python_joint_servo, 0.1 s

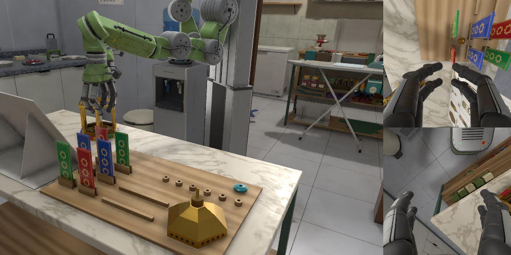R joints 13 -25 86 58 106 163 3, 451 -284 1001, 0 0 -100, 0 100 0, 126, tips 18 -74 147, 18 74 147, -18 74 147, -18 -74 147. L joints 16 18 70 20 127 139 -32, 586 339 1025, 0 -1 -100, 80 60 -1, 18, tips 18 17 147, 18 -17 147, -18 -17 146, -18 17 147. Torso joints 760. Base. Camera 716 1288 1315, -41 -84 -35, -90 43 3
right.servo_j([0.232, -0.439, 1.493, 1.005, 1.858, 2.850, 0.054])
right.gripper.move(0.126)
right.move_thumb(0.018, -0.074, 0.147)
right.move_index(0.018, 0.074, 0.147)
right.move_middle(-0.018, 0.074, 0.147)
right.move_ring(-0.018, -0.074, 0.147)
left.servo_j([0.275, 0.321, 1.221, 0.344, 2.224, 2.418, -0.555])
left.gripper.move(0.018)
left.move_thumb(0.018, 0.017, 0.147)
left.move_index(0.018, -0.017, 0.147)
left.move_middle(-0.018, -0.017, 0.146)
left.move_ring(-0.018, 0.017, 0.147)
torso.move(0.760)
base.move(0.000, 0.000, 0.000)

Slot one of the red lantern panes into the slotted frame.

right.servo_j([0.233, -0.441, 1.497, 1.002, 1.856, 2.851, 0.052])
left.servo_j([0.308, 0.366, 1.144, 0.344, 2.269, 2.350, -0.553])
left.move_thumb(0.018, 0.017, 0.146)
left.move_middle(-0.018, -0.017, 0.147)
